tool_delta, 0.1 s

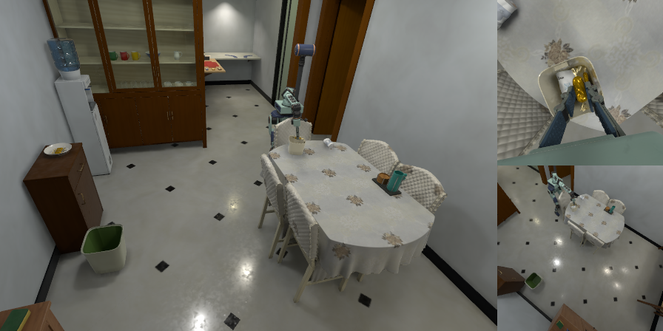R 518 1082 2169, 20 98 -4, -17 0 -98, 24. Base. Camera 2031, 3 55 83, 100 -6 0

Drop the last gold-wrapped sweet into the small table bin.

R501498501494501529498 B500500500
